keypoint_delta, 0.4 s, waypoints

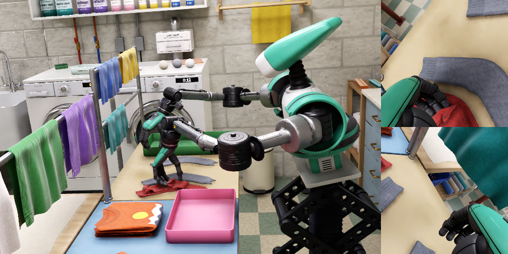R -190 584 1706, 0 100 -1, -90 0 -44, 33, tips 15 23 124, 21 71 125, 4 71 125, -12 72 122, -27 74 109. L -109 642 1485, 35 93 -14, 86 -37 -36, 34, tips 15 -22 124, 21 -71 125, 4 -71 125, -12 -72 122, -27 -73 109. Base. Camera 675, -2 29 96, 100 8 0

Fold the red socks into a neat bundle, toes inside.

R500500500496500498504500502t500500500i500499500m500500500r500500500l500500500 L530454488468518509473502511t500501500i500500500m500500500r500500500l500500500 B500500500
